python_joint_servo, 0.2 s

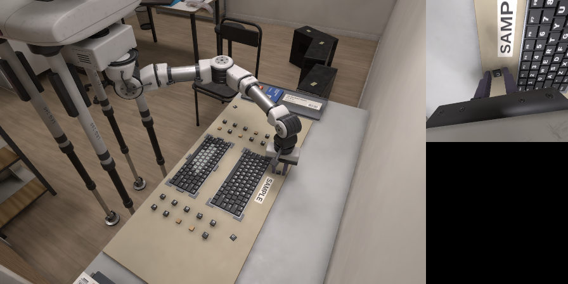R joints -38 91 96 76 87 84 46, 851 6 23, 0 0 -100, -99 -11 0, 27. Torso joints 617. Base. Camera 921 -640 807, -33 62 -71, 91 42 -5
arm.servo_j([-0.667, 1.587, 1.676, 1.320, 1.526, 1.470, 0.807])
arm.gripper.move(0.027)
torso.move(0.617)
base.move(0.000, 0.000, 0.000)

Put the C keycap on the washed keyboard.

arm.gripper.move(0.015)
